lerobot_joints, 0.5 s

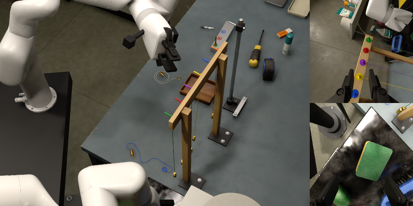R joints 31 -15 -22 132 -4 60 -83, 461 -267 970, 4 5 -100, 100 9 4, 89. L joints 13 23 -16 96 -76 -80 -11, 566 73 1209, 30 -95 3, -28 -12 -95, 31. Camera 535 -699 2092, -2 58 -81, 100 -6 -6
{"right_j1.pos": 31.0, "right_j2.pos": -15.3, "right_j3.pos": -21.6, "right_j4.pos": 131.8, "right_j5.pos": -3.7, "right_j6.pos": 59.8, "right_j7.pos": -83.4, "right_grip.pos": 100, "left_j1.pos": 13.5, "left_j2.pos": 22.7, "left_j3.pos": -16.4, "left_j4.pos": 96.4, "left_j5.pos": -75.6, "left_j6.pos": -80.0, "left_j7.pos": -11.0, "left_grip.pos": 35}

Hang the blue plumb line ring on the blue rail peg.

{"right_j1.pos": 31.0, "right_j2.pos": -15.3, "right_j3.pos": -21.6, "right_j4.pos": 131.9, "right_j5.pos": -3.8, "right_j6.pos": 59.7, "right_j7.pos": -83.3, "right_grip.pos": 100, "left_j1.pos": 13.4, "left_j2.pos": 22.6, "left_j3.pos": -16.4, "left_j4.pos": 96.4, "left_j5.pos": -75.8, "left_j6.pos": -80.3, "left_j7.pos": -10.9, "left_grip.pos": 35}
